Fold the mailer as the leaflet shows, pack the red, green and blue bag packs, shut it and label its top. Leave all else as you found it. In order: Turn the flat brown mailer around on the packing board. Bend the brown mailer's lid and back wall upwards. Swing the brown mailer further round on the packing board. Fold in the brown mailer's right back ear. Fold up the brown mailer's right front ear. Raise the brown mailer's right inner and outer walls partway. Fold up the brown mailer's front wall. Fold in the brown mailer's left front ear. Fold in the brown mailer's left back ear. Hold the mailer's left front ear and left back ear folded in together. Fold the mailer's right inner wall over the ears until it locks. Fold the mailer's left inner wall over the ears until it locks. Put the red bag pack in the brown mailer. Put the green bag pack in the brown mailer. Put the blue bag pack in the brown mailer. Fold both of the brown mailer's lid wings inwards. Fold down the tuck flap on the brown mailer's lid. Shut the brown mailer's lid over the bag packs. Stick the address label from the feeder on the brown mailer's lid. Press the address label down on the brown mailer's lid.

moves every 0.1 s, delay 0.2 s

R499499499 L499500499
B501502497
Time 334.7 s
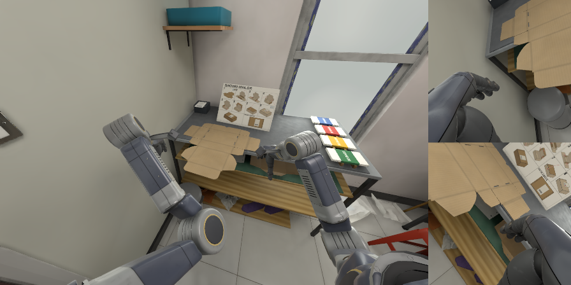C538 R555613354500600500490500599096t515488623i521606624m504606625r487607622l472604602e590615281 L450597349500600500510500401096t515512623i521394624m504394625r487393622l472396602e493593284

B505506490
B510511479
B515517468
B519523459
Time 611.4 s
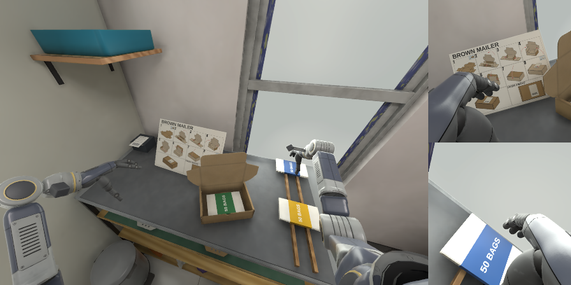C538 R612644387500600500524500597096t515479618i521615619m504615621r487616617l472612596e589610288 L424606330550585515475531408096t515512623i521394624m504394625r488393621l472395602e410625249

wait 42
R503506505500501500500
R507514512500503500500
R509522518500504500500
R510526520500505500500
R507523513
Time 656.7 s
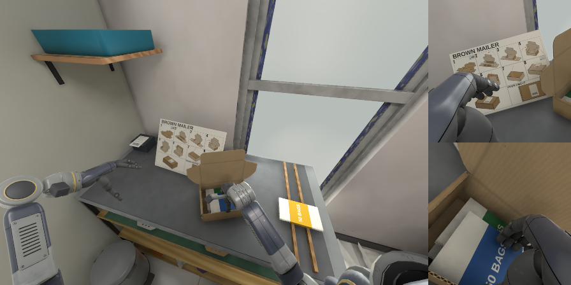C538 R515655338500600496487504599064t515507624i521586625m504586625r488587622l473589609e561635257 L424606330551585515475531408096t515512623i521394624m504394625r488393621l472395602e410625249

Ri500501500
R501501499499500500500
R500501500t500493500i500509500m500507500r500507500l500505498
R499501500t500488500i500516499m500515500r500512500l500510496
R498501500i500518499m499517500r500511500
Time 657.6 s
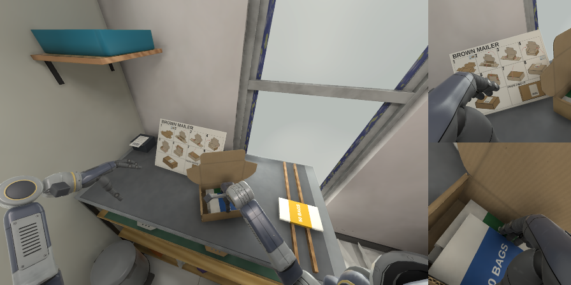C538 R514655339500600495487505599093t515495625i521603625m503605625r488599622l473599605e561635259 L424606330551585515475531408096t515512623i521394624m504394625r488393621l472395602e410625249

R499499499m501494500
hold
Rt501497498
Rm500499500
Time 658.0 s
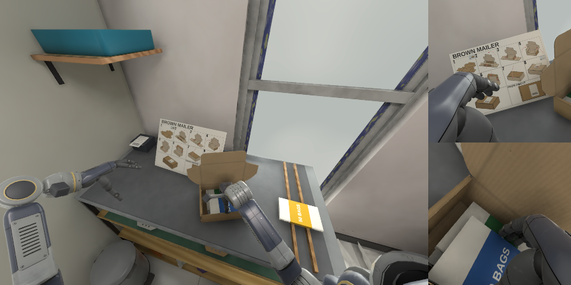C538 R513655339500600495487505599092t515493625i521600626m504600625r488599622l473599605e561635259 L424606330551585515475531408096t515512623i521394624m504394625r488393621l472395602e410625249

Rt501498498
Rt501498499
hold
Rt501499500
hold
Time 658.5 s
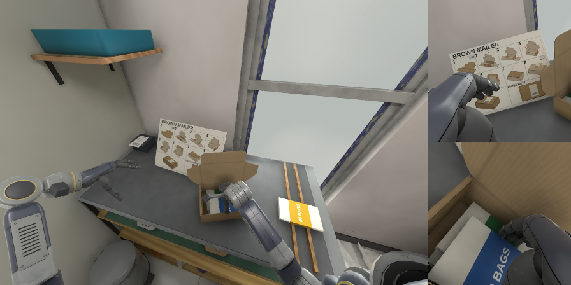C538 R513655339500600495487505599091t515494623i521600626m504599625r488599622l473599605e561635260 L424606330551585515475531408096t515512623i521394624m504394625r488393621l472395602e410625249

Rt501499501
hold
hold
Rt500499500
hold
Ri500499500
Rt499500500
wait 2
Rt500501500
hold
Ri500499500
hold
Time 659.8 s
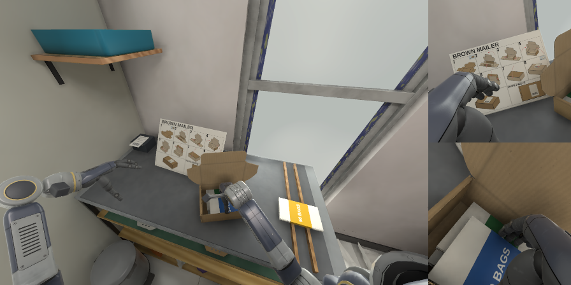C538 R513655339500600495487505599090t515495624i521599625m504599625r488599622l473599605e561635260 L424606330551585515475531408096t515512623i521394624m504394625r488393621l472395602e410625249

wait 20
R501496499t500505500i500494500m500494500r500495500l500498501
R501493499t500512500i500487500m500487500r500488500l500492503
R503494498t500511500i500488500m500488500r500488500l500492503
R505497496500501500500t500510500i500490500m500489500r500489500l500493503
R507498493499502500500t500503500m500495500r500495500l500493501
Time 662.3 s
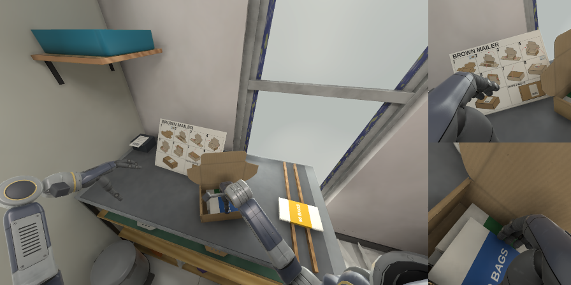C538 R513653339501600495487505599068t515505625i521587625m504588625r488589622l473592608e561634260 L424606330551585515475531408096t515512623i521394624m504394625r488393621l472395602e410625249

R508499492499502500500t500503500m500496500r500497500l500494501
R507502494499502500500t500499500i500499500m499500500
R505505496498501499500t500505500i500497500m500499500r500499500
R504505498t500502500i500499500
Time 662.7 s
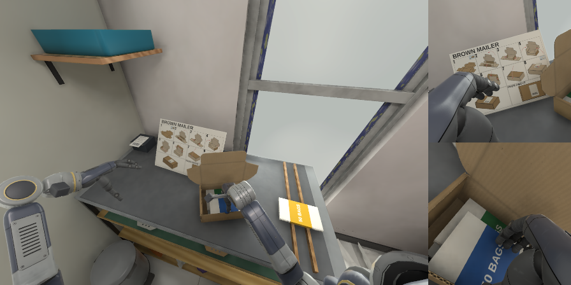C538 R516653336500600493490507599059t515509625i521582625m504583625r488584622l473585609e561635257 L424606330551585515475531408096t515512623i521394624m504394625r488393621l472395602e410625249

R502504499499500500500t500504500i500498500m500498500
R501503499t499500500i500502500m500499500
hold
Rt500499500i500503500m500501500
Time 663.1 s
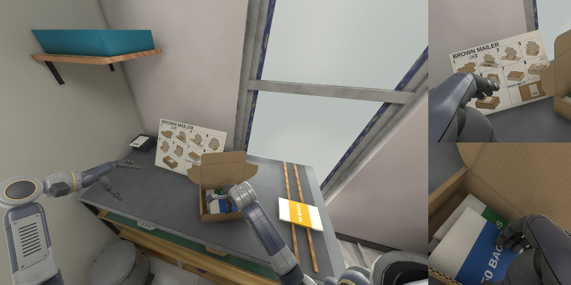C538 R517655336501600492490508599054t515512625i521580625m504582625r488583622l473585609e560635257 L424606330551585515475531408096t515512623i521394624m504394625r488393621l472395602e410625249

hold
Ri500503500
hold
hold
Ri500504501
Rm500500501
Rt500499499
Ri500505500
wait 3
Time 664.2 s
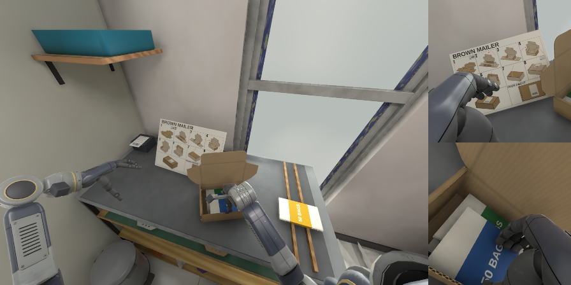C538 R517654336501600493490508599055t515512624i521582626m504582626r488583622l473585609e560635257 L424606331551585515475531408096t515512623i521394624m504394625r488393621l472395602e410625249

R501503498t500499501
Rm500501500
hold
hold
hold
Ri500502500
Ri500501500
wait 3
Rt500500499i500500499
hold
hold
Ri500499501
Ri500499501
hold
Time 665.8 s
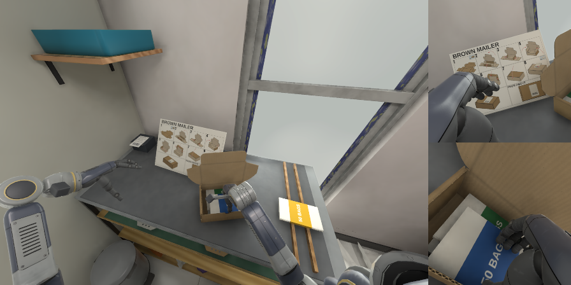C538 R517654336501600492490508599056t515512624i521583625m504582625r488583622l473585609e560635257 L424606331551585515475531408096t515512623i521394624m504394625r488393621l472395602e410625249

Ri500499500
hold
Rt500499501
Ri500498500
Rt500499501
hold
hold
hold
Rt500500499m499501500
hold
hold
Ri500498500m500501500
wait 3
Ri500497501
hold
hold
R500506498
R500508498m501500500
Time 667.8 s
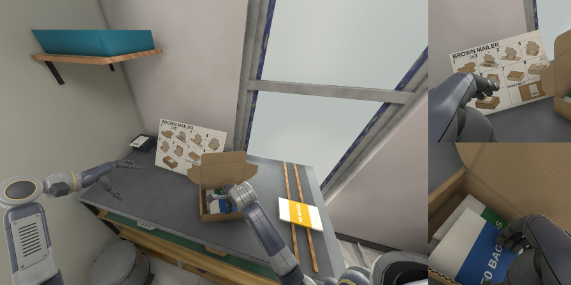C538 R517654336501600493490507599056t515511624i521582626m503583625r488583622l473585609e560635256 L424606330551585515475531408096t515512623i521394624m504394625r488393621l472395602e410625249

hold
hold
Ri500500499
hold
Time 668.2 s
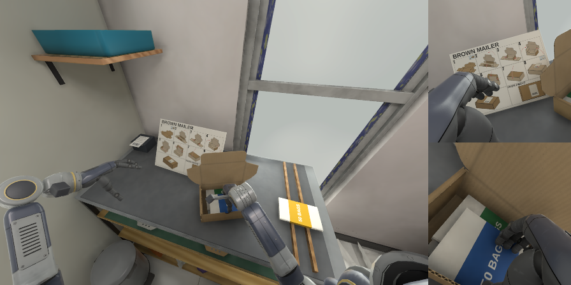C538 R517655337500600494490506599056t515511624i521581626m504583625r488583622l473585609e560636256 L424606331551585515475531408096t515512623i521394624m504394625r488393621l472395602e410625249

R501507497
Ri500501501m499500501
Rt500490501i500511501m499510501r500509500l500507499
R500507498t500484500i499515500m499516500r500513500l500511497
R499507499t500482499i500519499m499518500
R499508500t501485498i500520498m500515500
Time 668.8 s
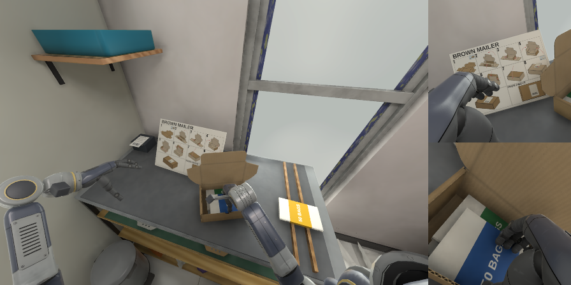C538 R517655337500600494490506599061t515508625i521582625m504586625r488588622l472590609e560635256 L424606331551585515475531408096t515512623i521394624m504394625r488393621l472395602e410625250

R499508500t501486498i500516498m500510500
R499507499i500504500l499503499
R499507498t502489498i500495501m500510501
R499507497i500492501
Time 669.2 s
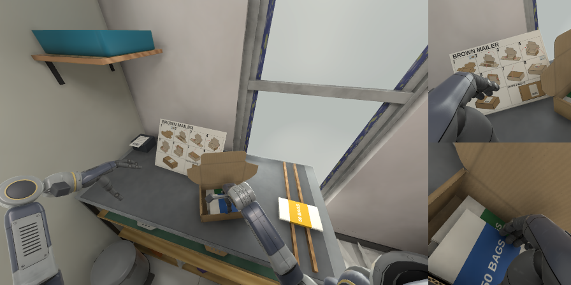C538 R516655338501600494490506599085t514499625i521604624m504595624r488596622l473594608e560635257 L424606331551585515475531408096t515512623i521394624m504394625r488393621l472395602e410625250

hold
Rm500507502
Rt503491497i500499500
Rt503492497m501505502
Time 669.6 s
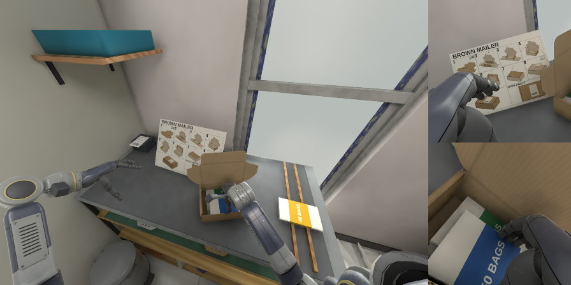C538 R516655338501600495490505599085t514497625i521596625m504599624r488596622l472596606e560635257 L424606331551585515475531408096t515512623i521394624m504394625r488393621l472395602e410625249

Rm501504502
Rt503492498m501503502
hold
Rt502493499m500502502
Rm500502501
Rm500501501
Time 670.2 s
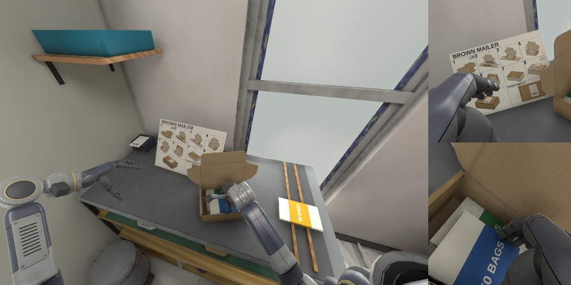C538 R516655338501600495490505599085t515497624i521595625m504598625r488596622l472596606e560635257 L424606331551585515475531408096t515512623i521394624m504394625r488393621l472395602e410625249

Rt502494499
Rm501500501
Rt502495499
Rm501499501
hold
Rt502496499m500498501
Rt502497499
R499508495496500500500m500497501
Rt501498499
Rt501498500m501496502
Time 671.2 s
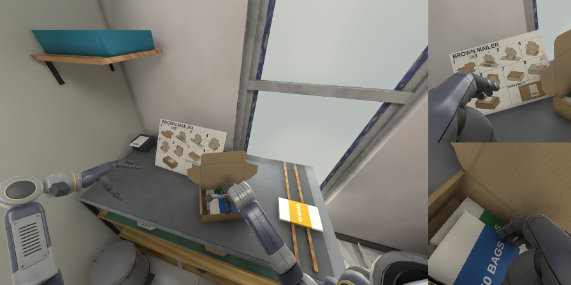C538 R516655338501600495490505599084t516497624i521595625m504598625r488596622l472596606e560635257 L424606331551585515475531408096t515512623i521394624m504394625r488393621l472395602e410625249

Rt501499500
R500508496m501495502
Rt500499499
Rm501494501
hold
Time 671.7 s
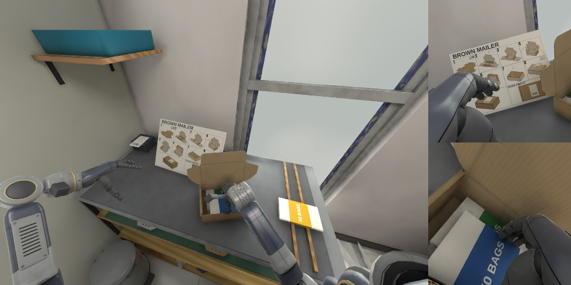C538 R516655338501600495490505599083t517499624i521595625m504598625r488596622l472596606e560635257 L424606331551585515475531408096t515512623i521394624m504394625r488393621l472395602e410625249

Rt499499500m501493501
Rt499500501
Rm501493502
Rt499501500
Rt499500500
Rm500492502
hold
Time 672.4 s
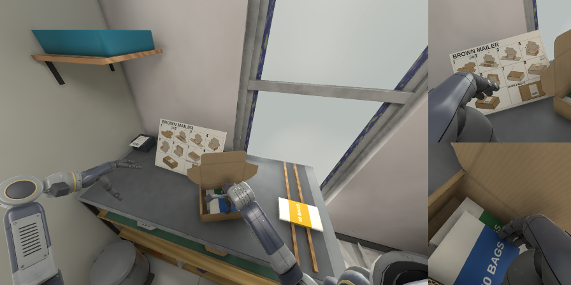C538 R516655338501600495490505599083t515499624i521595625m504597625r488596622l472596606e561635257 L424606331551585515475531408096t515512623i521394624m504394625r488393621l472395602e410625249

Rm500491501
hold
hold
Rm501491501
hold
Rm501491502
Rm501490502
hold
hold
Rm501490501
hold
Rm501490501
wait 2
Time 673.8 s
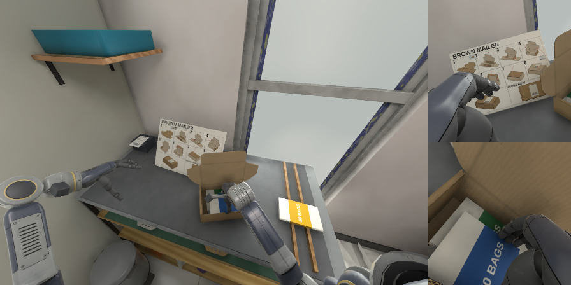C538 R516655338501600495490505599081t515499624i521595625m505594625r488596622l472596606e560635257 L424606331551585515475531408096t515512623i521394624m504394625r488393621l472395602e410625249

Rm500494501
Rm500495501
Rm500496501
Rt500499501m500497502
Rm499498502
Rm499499502
Rm499500502
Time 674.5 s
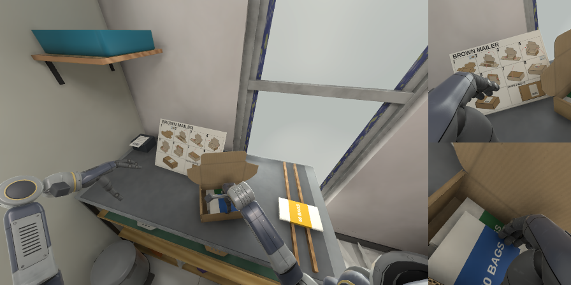C538 R516655338501600495490505599080t515499625i521595625m504592625r488596622l472596606e561635257 L424606331551585515475531408096t515512623i521394624m504394625r488393621l472395602e410625249

Rt501498499
Rm500501501
Rm500502501
hold
Rt501497499m500503501
hold
Rm500504502
Rt500496500
Rm499505502
Rt500495500
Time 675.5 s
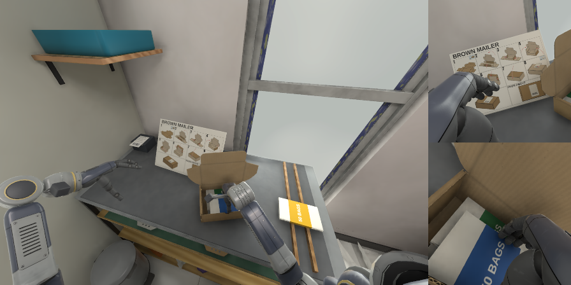C538 R516655338501600495490505599079t515500625i521595625m504593625r488596622l472596606e561635258 L424606331551585515475531408096t515512623i521394624m504394625r488393621l472395602e410625250

Rt500495499
Rm500506502
hold
Rt500494499m500507502
Rm500508501
hold
Rt500493499m499509501
hold
Rm499509501
Rt500493498m500510500
hold
Rm500510500
Rt500492499m500510501
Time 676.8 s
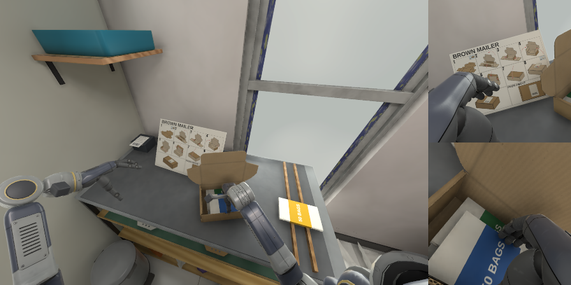C538 R516655338501600495490505599080t515499625i521595625m504594625r488596622l472596606e561635258 L424606331551585515475531408096t515512623i521394624m504394625r488393621l472395602e410625250

Rm499511501
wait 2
Rt500493498
Rm500512501
hold
Rt500492498
hold
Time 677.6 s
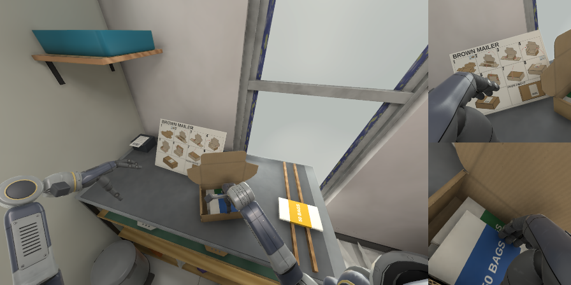C538 R516655338501600495490505599081t515499624i521595625m504594625r488596622l472596606e561635258 L424606331551585515475531408096t515512623i521394624m504394625r488393621l472395602e410625250

Rm499512501
Rm499513501
hold
Rt500493499
Rt501494499
Rt501495499
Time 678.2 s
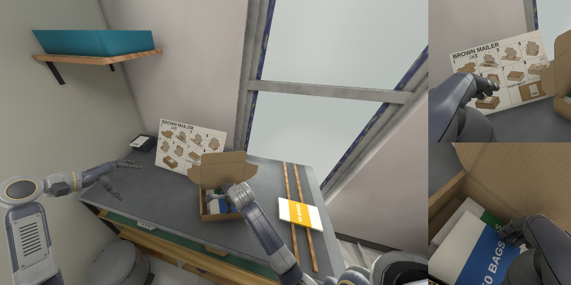C538 R516655338501600495490505599083t515498624i521595625m504597625r488596622l472596606e561635258 L424606331551585515475531408096t515512623i521394624m504394625r488393621l472395602e410625250

Rt501496499m500507501
Rt501498499i501500501m501496500
Rm501490500
Rm500490499
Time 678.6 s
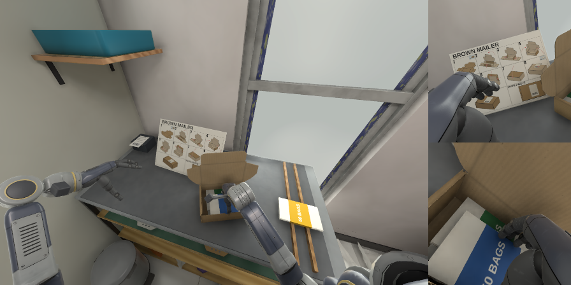C538 R516655338500600495490505599089t515497624i520595625m503607626r488596622l472596606e560635257 L424606331551585515475531408096t515512623i521394624m504394625r488393621l472395602e410625250

Rm500492499
Rt499499500
Rm500493500
Ri501501500m500493500
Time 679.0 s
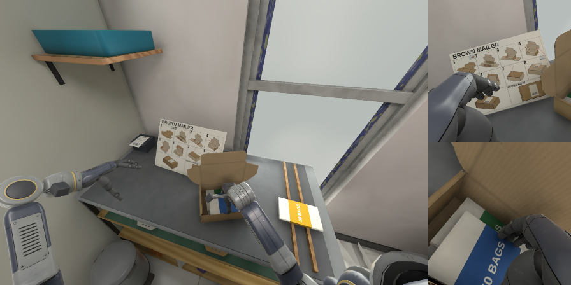C538 R516655338500600495490505599085t516497623i521594626m504599625r488596622l472596606e560635257 L424606331551585515475531408096t515512623i521394624m504394625r488393621l472395602e410625250

Rm500492500
Rt499500500i501502500m500491500
hold
Rt499501500m500490500
Rt499501500i501502499m500489500
Rt499501500
Ri501503499m500488499
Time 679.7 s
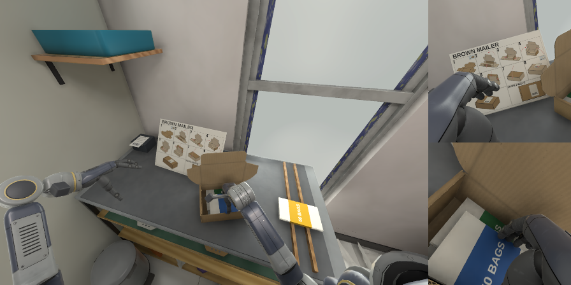C538 R516655338500600495490505599083t515499624i521594626m504599625r488596622l472596606e560635257 L424606331551585515475531408096t515512623i521394624m504394625r488393621l472395602e410625250

Rt500500501m500488500
Rt500499501m500487500
Ri501504500
Rm500486500
hold
Ri501505500m499485500
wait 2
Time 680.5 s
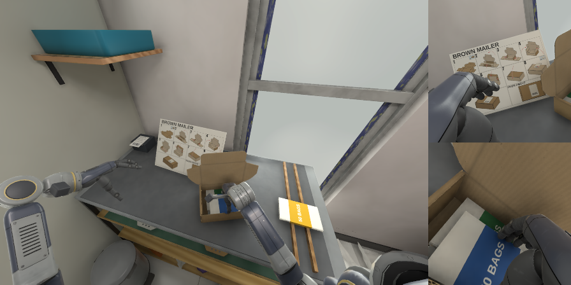C538 R516655338500600495490505599082t515498625i521593626m504598625r488596622l472596606e560635257 L424606331551585515475531408096t515512623i521394624m504394625r488393621l472395602e410625249

Ri501506499m500484499
Rt500498500i502509499m500486499r500502500l500502499
R502504499498500499500t500495500i502513498m500489500r500505500l500504498
R503499504501500500500
R503495507505500501500i499501500m499497501
R502495505508501501500i499496501m500505501
R501499502507501500500i499495501m500511500
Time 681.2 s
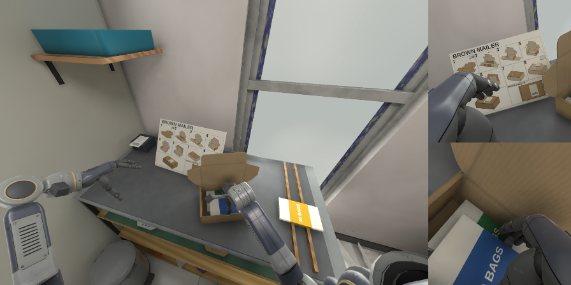C538 R517654339500600497490503599088t515493625i523606624m504588625r488600622l473599605e560635256 L424606330551585515475531408096t515512623i521394624m504394625r488393621l472395602e410625249

R501504500504500500500m500511500
R501506499m500507499
R501506499
R501505500
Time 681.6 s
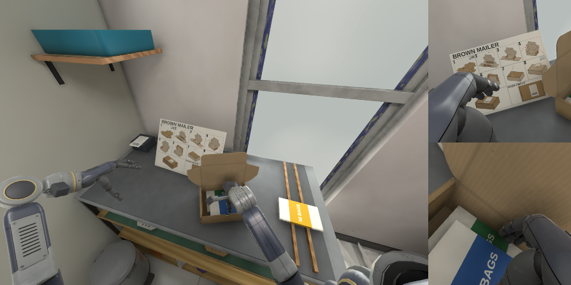C538 R517655341500600505490495599092t515493625i521600625m504599626r488601622l473599605e559636251 L424606330551585515475531408096t515512623i521394624m504394625r488393621l472395602e410625249

R501505499
R501504499
Rt501502500
hold
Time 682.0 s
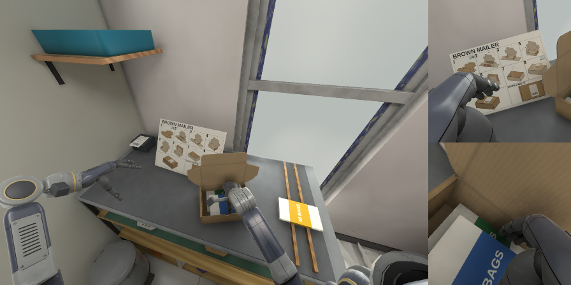C538 R517656341500600505490495599093t515492624i521600625m504600625r488601622l473599605e558636251 L424606331551585515475531408096t515512623i521394624m504394625r488393621l472395602e410625249

Rt501503500
hold
hold
Rt501504501
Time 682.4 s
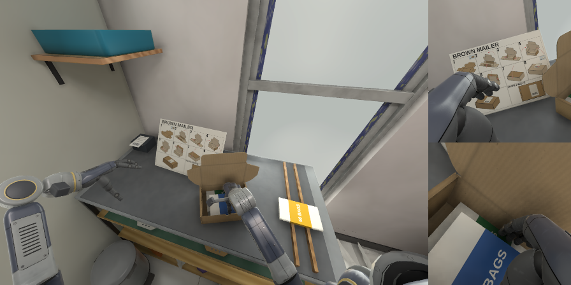C538 R517657341500600505490495599094t515492624i521600625m504600625r488601622l473599605e558636251 L424606331551585515475531408096t515512623i521394624m504394625r488393621l472395602e410625249

hold
hold
Rt501505502
hold
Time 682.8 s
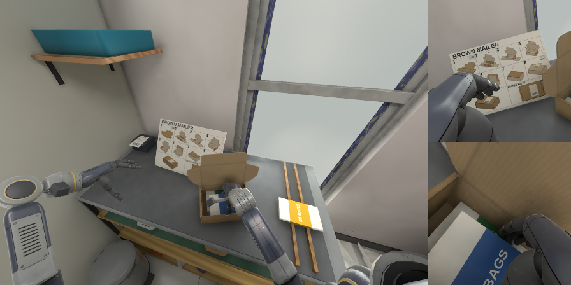C538 R517657341500600505490495599093t515492624i521600625m504600625r488601622l473599605e558636250 L424606331551585515475531408096t515512623i521394624m504394625r488393621l472395602e410625249

hold
Rt500505501
Rt500505501
Rt500505501
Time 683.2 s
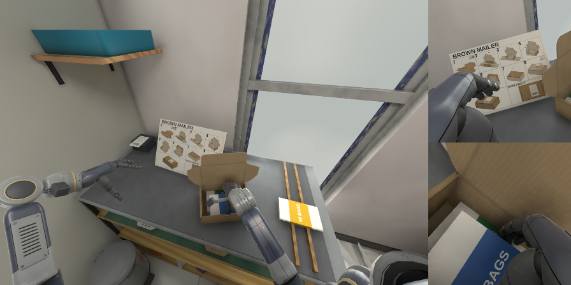C538 R517657341500600505490495599093t515492624i521600625m504600625r488601622l473599605e558636250 L424606331551585515475531408096t515512623i521394624m504394625r488393621l472395602e410625249

Rt500505501
Rt500505501
hold
hold
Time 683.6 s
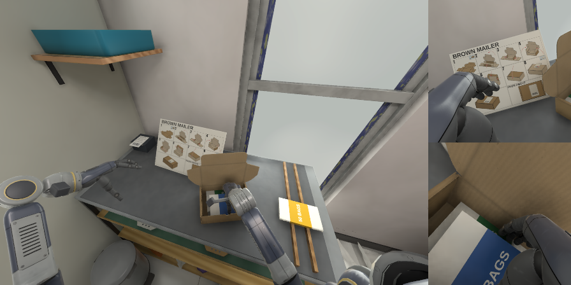C538 R517657341500600505490495599092t515493624i521600625m504600625r488601622l473599605e558636250 L424606331551585515475531408096t515512623i521394624m504394625r488393621l472395602e410625249

hold
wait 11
R501501499i500499500m500499500l500499501
R501501493500500500500t500510500i500490500m500490500r500491500l500492504
R502501488499501500500t500512500i500487500m500487500r500489500l500490504
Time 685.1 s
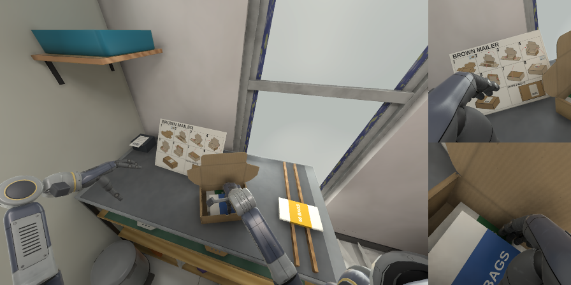C538 R517657341500600505490495599092t515493624i521600625m504600625r488601622l473599605e558636250 L424606331551585515475531408096t515512623i521394624m504394625r488393621l472395602e410625249

R502501489498501500500t500511500i500489500m500489500r500489500l500492503
R502501493498500500500t500504500r500496500
R501501495497500500500i500499500m500499500r500497500
R501501496t500504500i500497500m500499500r500493500
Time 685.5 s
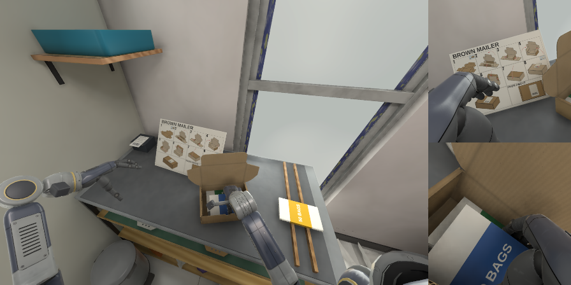C538 R518657337500600503491497600067t515505625i521587625m504587625r488589622l473591608e557637247 L424606330551585515475531408096t515512623i521394624m504394625r488393621l472395602e410625249

R501500498499500500500t500507500i500496500m500498500
Rt500508500
Rt500508500i500495500m500497500r500497500l500497501
Ri500495500m500497500r500497500l500498501
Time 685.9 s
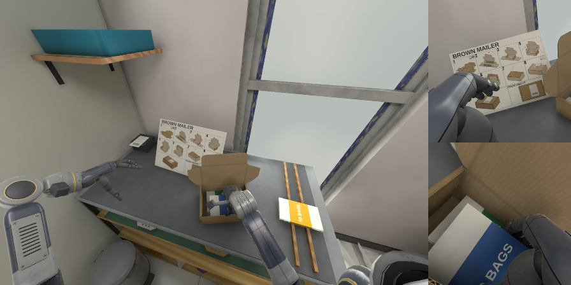C538 R518657336500600500491500600062t515509625i521585625m504585625r488582622l472590609e557636248 L424606330551585515475531408096t515512623i521394624m504394625r488393621l472395602e410625249

Rt500504500r500497500
Rt500502500i500497500r500497500l500499500
Rt500501500i500499500l501500500
Rt500501500
Rt500500499l500501500
